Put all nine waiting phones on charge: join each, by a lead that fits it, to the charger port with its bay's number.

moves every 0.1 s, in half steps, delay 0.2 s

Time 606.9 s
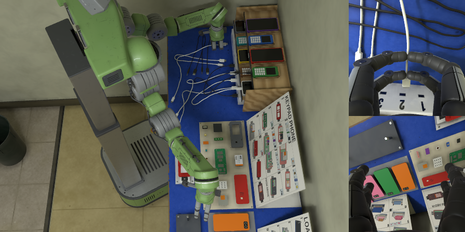C562 R503879358500600500529500596126t518426647i518574647m482574647r482426647e466839421 L524923574502600500491500600000t518507631i518493631m482492630r482508630e451851548

L520502502500508492500
L516500502499504496500
L504500501500502498500
hold
hold
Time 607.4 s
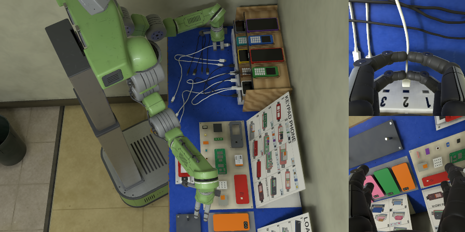C562 R503879358500600500529500596126t518426647i518574647m482574647r482426647e466839421 L528924574508600500498500600000t518507631i518493631m482492630r482508630e450851548

hold
hold
hold
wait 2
L502498500e504510501
L508496502500498500500e508506502
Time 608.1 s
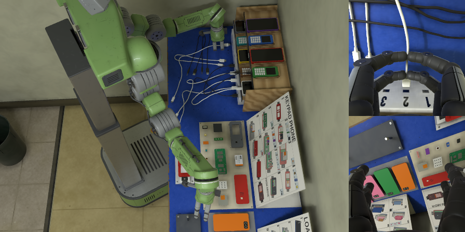C562 R503879358500600500529500596126t518426647i518574647m482574647r482426647e466839421 L527924574508600500498500600000t518507631i518493631m482492630r482508630e450852548

L510498502e512498503
L510500500e512490503
L506504499
L506502501
L502502500
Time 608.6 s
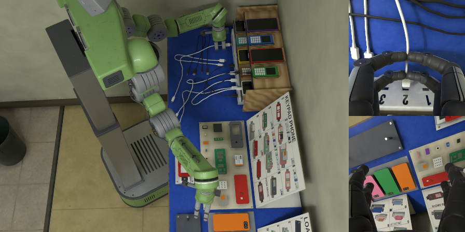C562 R503879358500600500529500596126t518426647i518574647m482574647r482426647e466840421 L530924574508600500497500600000t518507631i518493631m482492630r482508630e453851549

Lt500496498i500506497
L500498500500500498500
hold
L500498502500500500500
L500494502500500508500
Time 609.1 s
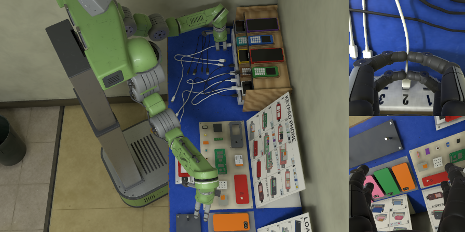C562 R503879358500600500529500596126t518426647i518574647m482574647r482426647e466840421 L531925574509600500497500600000t518507631i518493631m482492630r482508630e453851549

L504490501498500516500
L508490500499500512500
L514492501
L516492502t500496497i500507496m500506497r500494497
L518492502t500495497i500507495m500507496r500493496
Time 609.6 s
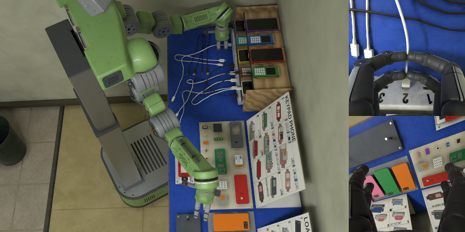C562 R503879358500600500529500596126t518426647i518574647m482574647r482426647e466840421 L531923574501600500497500600000t518507631i518493631m482492630r482508630e460846550

L518494502i500508495m500508496r500492496
L512496501t500494496i500509494m500509495r500492495
Lr500491494
Lt500493496i500510494m500510494r500490494
L508494502i500511493m500511493r500489493
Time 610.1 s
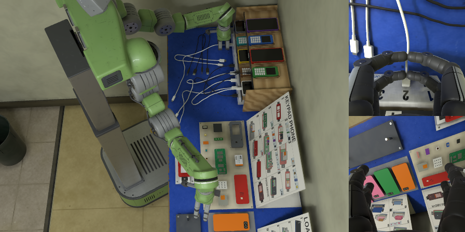C562 R503879358500600500529500596126t518426647i518574647m482574647r482426647e466840421 L533923574500600500497500600000t518507630i518494630m482492630r482508630e461845551

L502496502t500492495i500512493m500512493r500488493
L494498501
L494498501t500496497i500507495m500507495r500493495
Lt500504499i500498498m500499498r500501498
Lt500509500i500491500m500493500r500507500
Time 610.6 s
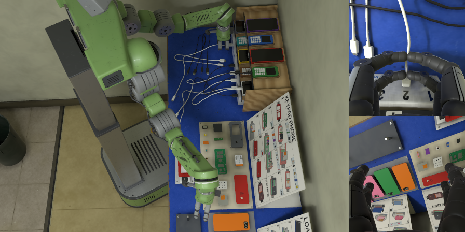C562 R503879358500600500529500596126t518426647i518574647m482574647r482426647e466840421 L533923574501600500497500600000t518506630i518494630m482492630r482508630e460846550

Lt500509501i500490501m500492501r500508501
Lt500506501i500492501m500492501
Lt500502501i500497501m500497501
Lr500501500
L496498501t500499500
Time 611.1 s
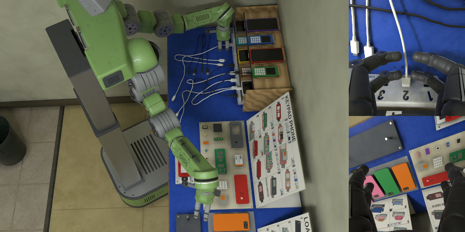C562 R503879358500600500529500596126t518426647i518574647m482574647r482426647e466840421 L533923574501600500497500600016t518516631i518484631m482484631r482516631e460846550

L492486500
L488470499t500502500i500498500m500498500r500502500
L487454501t500504500i500496500m500496500r500504500
L494438501t500504500
L498416502
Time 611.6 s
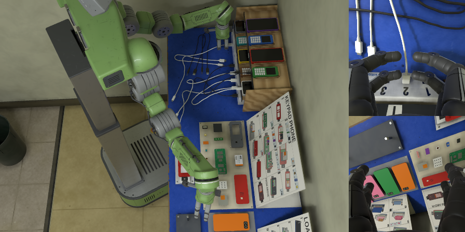C562 R503879358500600500529500596126t518426647i518574647m482574647r482426647e466840421 L531917574501600500497500600019t518518631i518482631m482482631r482517631e457847550

L498398500
L496392499500502502500
L492396498500510502500
L479428491500534502500
L465464482500556502500
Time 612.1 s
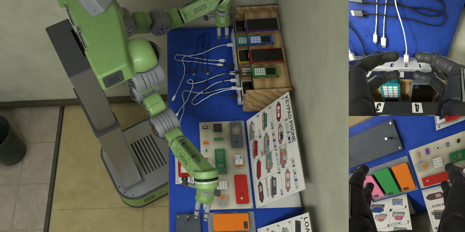C562 R503879358500600500529500596126t518426647i518574647m482574647r482426647e466840421 L530891574502600501501499600024t518520631i518480631m482480631r482520631e457841549

L460494477499568504500
L460510477500574502500
L460518477500574502500
L463520475500574502500
L463528473500574502500
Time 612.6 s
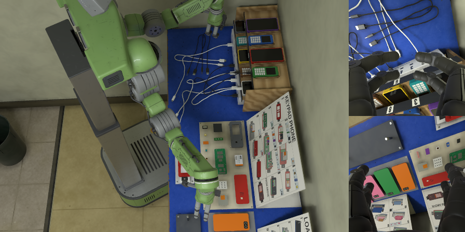C562 R503879358500600500529500596126t518426647i518574647m482574647r482426647e466840421 L521889568501600500558499581024t518520631i518480631m482480631r482520631e448841546

Re500502500 L465540474500570500500e463510483
L470566477500560500500
L475590482500550500500
L479604483500542500500
L483602486500534500500
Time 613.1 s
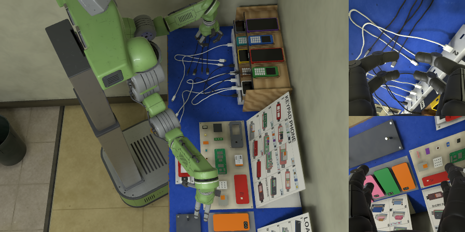C562 R503879358500600500529500596126t518426647i518574647m482574647r482426647e466840421 L513904562500600500594500533024t518520631i518480631m482480631r482520631e439847541

L486588489500528498500
L490566491500522498500
L493534494500512498500
hold
hold
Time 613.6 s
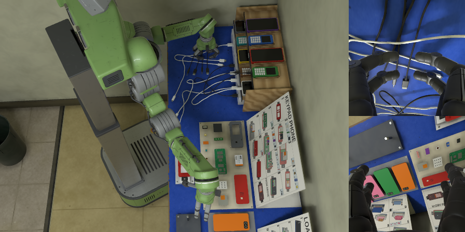C562 R503879358500600500529500596126t518426647i518574647m482574647r482426647e466840421 L510925559499600500600500510024t518520631i518480631m482480631r482520631e436853540

L498498502
hold
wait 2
L500500502
hold
L498498502
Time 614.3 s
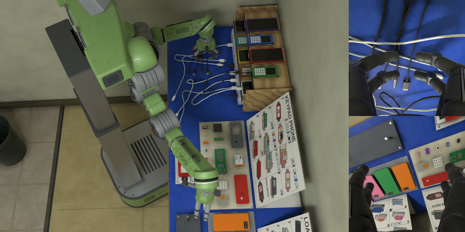C562 R503879358500600500529500596126t518426647i518574647m482574647r482426647e466840421 L510925559500600500600500510024t518520631i518480631m482480631r482520631e436853540

hold
hold
L501504486515508505500t500494500i500505500m500506500r500495500
L506512473529514509500
L506516473527512508500t500499499i500501499m500501499r500499499
L502518482520508504500t500496497i500507496m500507496r500493496
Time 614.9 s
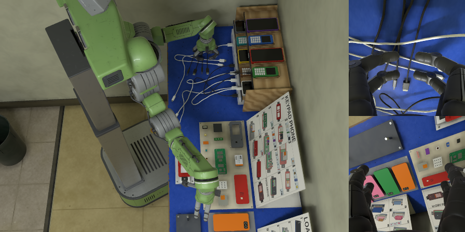C562 R503879358500600500529500596126t518426647i518574647m482574647r482426647e466840421 L511925557498600508600502506018t518517631i518482631m482483631r482517631e437853537

L500518490510506502500t500500501i500502500m500501500r500498500
L497518495t500499499i500505498m500505498r500495498
L498508500500500498500t500493497i500512495m500512494r500489495
Lt500499500i500502500m500502500r500499500
Lt500494498i500507497m500507497r500493497
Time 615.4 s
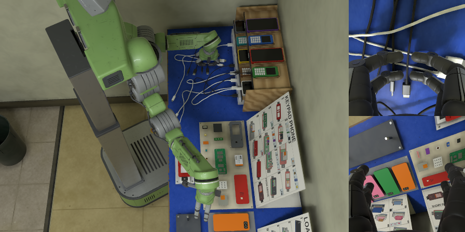C562 R503879358500600500529500596126t518426647i518574647m482574647r482426647e466840421 L512930554495598520600505501010t518514629i518488629m482489629r482511628e439854535

Lt500489494i500514492m500516491r500484491
Lt500484490i500521485m500522484r500478485
L498500502i500519487m500523485r500478485
Lt500487492i500520486m500523484r500477484
L498498502t500487492m500523483
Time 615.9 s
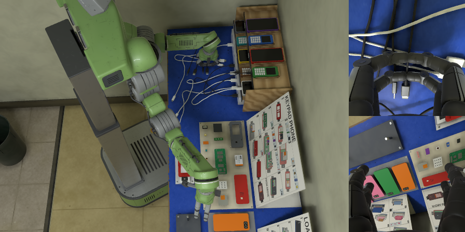C562 R503879358500600500529500596126t518426647i518574647m482574647r482426647e466840421 L512930554495598520600505501000t518506627i518495627m482493628r482507628e439854535

L498488502t500486491i500521484m500524482r500476482
L498474502i500522484r500476482
L498458500t500486490m500525481
L498452500t500485490i500522483r500475481
L498468500
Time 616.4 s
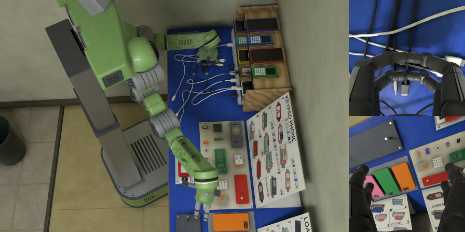C562 R503879358500600500529500596126t518426647i518574647m482574647r482426647e466840421 L512926554496598520600504501000t518506628i518496628m482494629r482507629e438853535

L498488502i500523482m500525480
Lt500485489
Lr500475480
hold
L492492508498488500500
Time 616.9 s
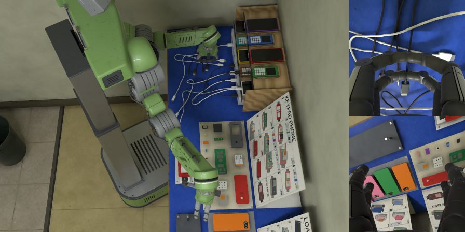C562 R503879358500600500529500596126t518426647i518574647m482574647r482426647e466840421 L511921554495598520600504501000t518505629i518495629m482494630r482507630e438852535

L483480521497472497500
L476474532495456493500
L473472539495446493500
L476474542495442495500
L480482543497442495500m500526479
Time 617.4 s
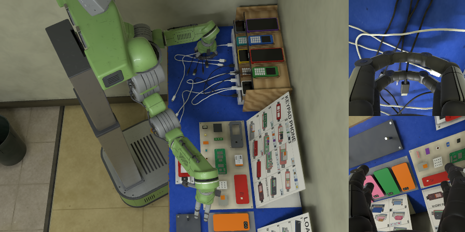C562 R503879358500600500529500596126t518426647i518574647m482574647r482426647e466840421 L508917558494599516597502525000t518505629i518495629m482494630r482506630e435852537

L486488542497442497500
L488492542496440499500
L490496543498440500500
L492496543498442498500
L497498542499442496500
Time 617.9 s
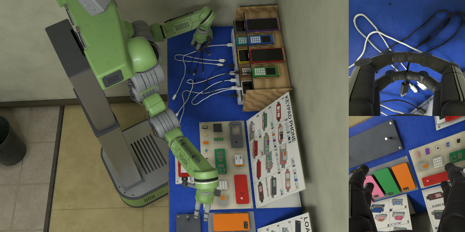C562 R503879358500600500529500596126t518426647i518574647m482574647r482426647e466840421 L504913570491599508568500573000t518505629i518495629m482494630r482507630e436851542

L503504542499440496500
L513512544498440498500
L522520546500442498500
L531526546500444498500
L533530542501446496500
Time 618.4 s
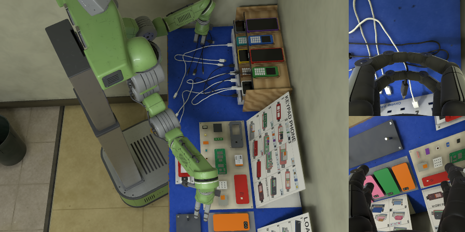C562 R503879358500600500529500596126t518426647i518574647m482574647r482426647e466840421 L506915581491600501519500598000t518505629i518495629m482494630r482507630e443851549

L529530533501456496500
L522528521500472498500
L517526514500484498500
L514526509501492496500
L513528507500494498500
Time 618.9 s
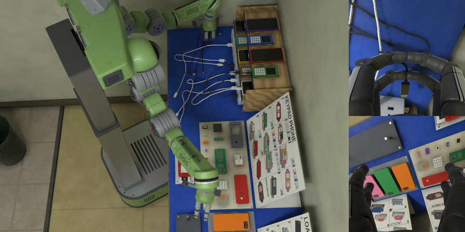C562 R503879358500600500529500596126t518426647i518574647m482574647r482426647e466840421 L514923590491600498480500598000t518505629i518495629m482494630r482507630e452848557

L513528507500494498500
L511520505
hold
hold
hold
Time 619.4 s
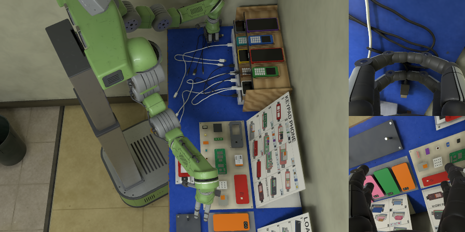C562 R503879358500600500529500596126t518426647i518574647m482574647r482426647e466840421 L518930592492600497475501597000t518505629i518495629m482494630r482507630e457846559

hold
hold
hold
L502500498502476498500
L507498495503450497500
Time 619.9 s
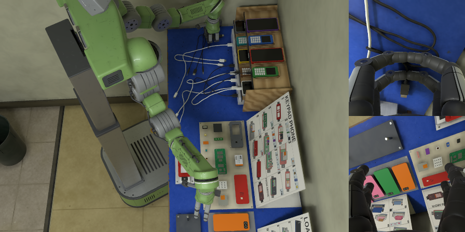C562 R503879358500600500529500596126t518426647i518574647m482574647r482426647e466840421 L518930592493600498475500597000t518505629i518495629m482494630r482507630e456846559

L512496494501440494500
L513496495501440494500
L511502496503450497500
L511504498502460498500i500523482m500525479
L506502499500478498500t500490493i500516488m500518486r500482486
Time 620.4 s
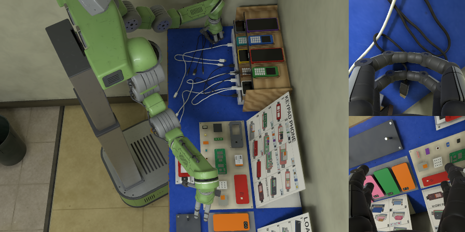C562 R503879358500600500529500596126t518426647i518574647m482574647r482426647e466840421 L521930590497600498432500573000t518505629i518495629m482494630r482507630e456847558

Lt500501499i500502497m500503495r500496496
Lt500509502i500490501m500492500r500508500
Lt500509502i500488502m500490500r500509500
Li500488503m500490502r500510502
Li500491502m500495501r500504501
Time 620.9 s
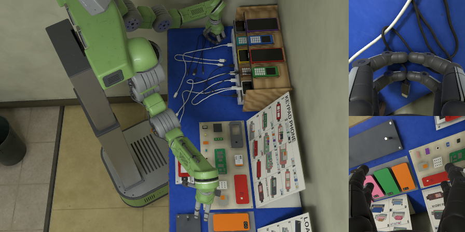C562 R503879358500600500529500596126t518426647i518574647m482574647r482426647e466840421 L522930590498600497425500566008t518513630i518489629m482488630r482512629e457847558

Lm500499500
L498496500i500497501m500501500
L497482497i500499501
L493470496i500500501
L493478496i500502500
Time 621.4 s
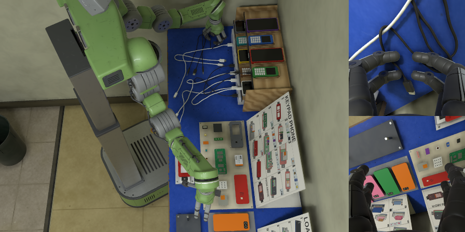C562 R503879358500600500529500596126t518426647i518574647m482574647r482426647e466840421 L522929590498600498425500566018t518515631i518481631m482484631r482516630e456848558

Li500503499
Li500503499
hold
hold
hold
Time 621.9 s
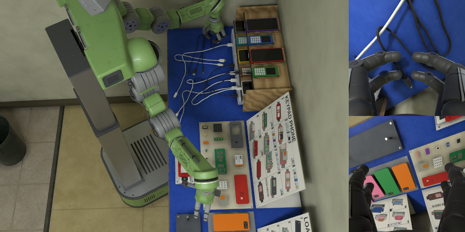C562 R503879358500600500529500596126t518426647i518574647m482574647r482426647e466840421 L522926589498600498425500566015t518515631i518484631m482484631r482516630e455848557

hold
hold
hold
hold
hold
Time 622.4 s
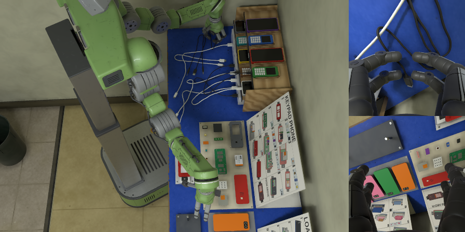C562 R503879358500600500529500596126t518426647i518574647m482574647r482426647e466840421 L522926589498600498425500566015t518515631i518484631m482484631r482516630e455848557

hold
hold
hold
hold
L502502502500474500500
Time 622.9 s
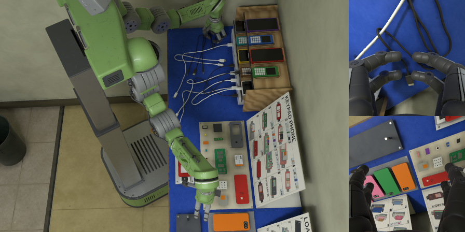C562 R503879358500600500529500596126t518426647i518574647m482574647r482426647e466840421 L522926589498600498425500566015t518515631i518484631m482484631r482516630e455848557

L507506504498450502500i500501500m500501500r500499500
L511510507498444502500
L509514506498452502500
L505518505498470500500
L499518504
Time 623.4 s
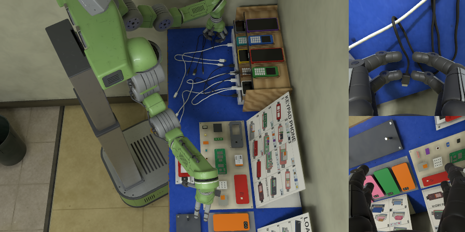C562 R503879358500600500529500596126t518426647i518574647m482574647r482426647e466840421 L524929590498600495406500534014t518515631i518485630m482485631r482515630e459845559

L498512502500498498500
Lt500498500i500503500m500503500r500498500
Lt500501500i500505500m500505500r500495500
Li500505500m500505500
Li500505500m500505500r500495500
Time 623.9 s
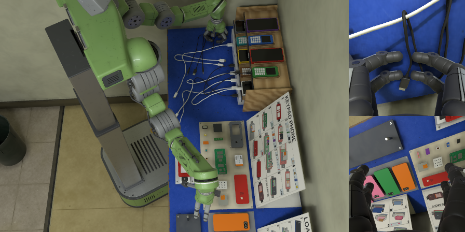C562 R503879358500600500529500596126t518426647i518574647m482574647r482426647e466840421 L525931591499600495404500529011t518515630i518487631m482487631r482513630e460844560

Li500505500m500505500r500495500
Lt500500501i500505500m500505500
Li500505500m500499500r500501500
Li500505500m500499500
Li500505500
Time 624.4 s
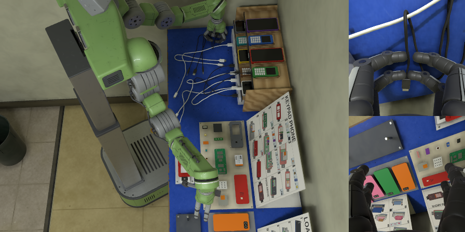C562 R503879358500600500529500596126t518426647i518574647m482574647r482426647e466840421 L525931591499600495404500529005t518516630i518495631m482491631r482509631e460844560

Lt500497499i500502497m500504498r500496498
Lt500494498i500505495m500508496r500491496
L496502501t500492497i500508494m500512494r500488494
L496500499i500508495
L493488496t500494498
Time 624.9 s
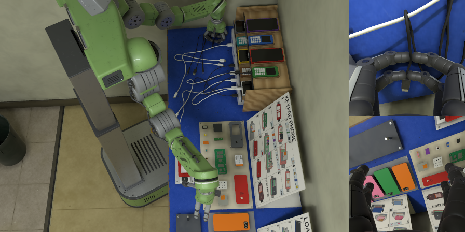C562 R503879358500600500529500596126t518426647i518574647m482574647r482426647e466840421 L525931591499600495404500529000t518513629i518498629m482492630r482508630e460844560

L489474493
L491458496t500494498i500509495
L495452497m500511494
L496468499r500489494
hold
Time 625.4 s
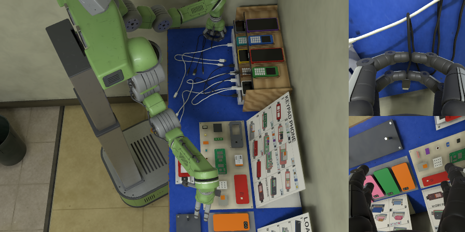C562 R503879358500600500529500596126t518426647i518574647m482574647r482426647e466840421 L523923590499600495404501529000t518512629i518497630m482493630r482508630e456848558

L498498502
Lt500493497i500510494
L498498500500502500500i500511493m500512493r500487493
L494496499500516500500t500490495i500515490m500516490r500484490
L491494496500534500500r500483490
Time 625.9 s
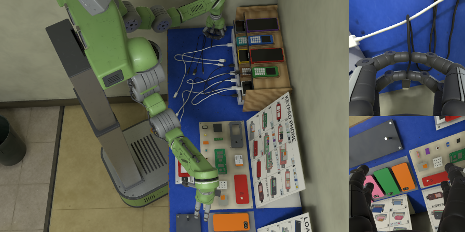C562 R503879358500600500529500596126t518426647i518574647m482574647r482426647e466840421 L523922590499600495405500530000t518512629i518497630m482493630r482508630e456847558

L489492493500552500500r500484490
L490492491500564500500t500493497i500511494m500512493r500488494
L489494493500570500500t500496499i500507497m500508496r500492497
L491498494502570498500t500497499i500505498m500506497r500494497
L497502493503570495500i500506497m500507497
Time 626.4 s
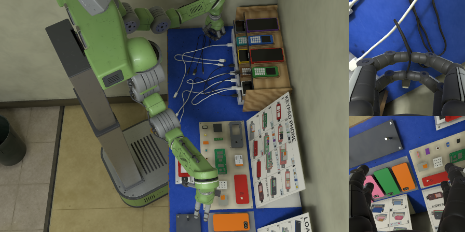C562 R503879358500600500529500596126t518426647i518574647m482574647r482426647e466840421 L521921588497600497430500572000t518512630i518497630m482493631r482508631e454848556

L502506492504570493500
L504512491504566491500m500507496
L510514492503560486500
L517512496502544490500
L525506499501524494500
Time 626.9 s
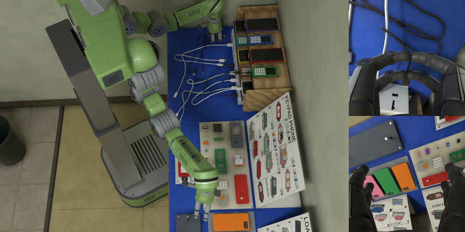C562 R503879358500600500529500596126t518426647i518574647m482574647r482426647e466840421 L523923586504600500486500599000t518512630i518497631m482493631r482508631e451851553

L518500500500510498500
hold
L498498500498500498500
hold
hold
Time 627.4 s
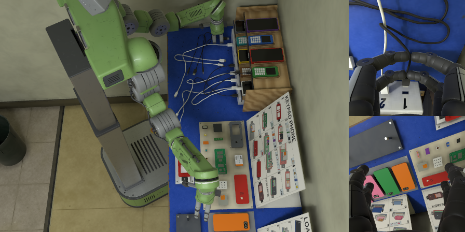C562 R503879358500600500529500596126t518426647i518574647m482574647r482426647e466840421 L527924585506600500498500600000t518512630i518497631m482493631r482508631e453850554

L506498501501498488500
L515498499501494478500
L513500499500496482500
L508500500
L506502501500500498500
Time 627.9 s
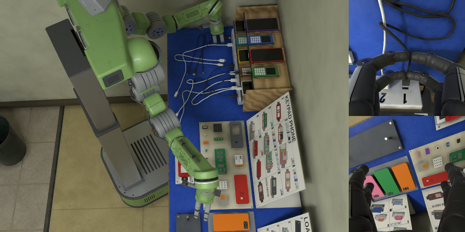C562 R503879358500600500529500596126t518426647i518574647m482574647r482426647e466840421 L530924585517599500495500600000t518512630i518497631m482493631r482508631e449853553

L508504502
hold
hold
hold
L502492500500500508500
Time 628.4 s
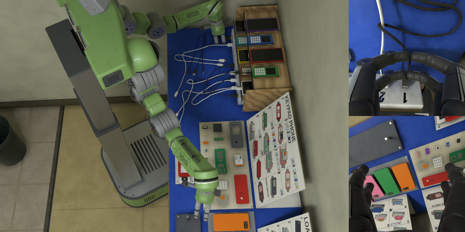C562 R503879358500600500529500596126t518426647i518574647m482574647r482426647e466840421 L531925585518598501495500600000t518512630i518497631m482493631r482508631e450852553

L504488501500500516500
L508490502499500512500
L514492501
L518492502t500496498m500508496r500493496
L520492502t500495498i500507496m500509495r500492496
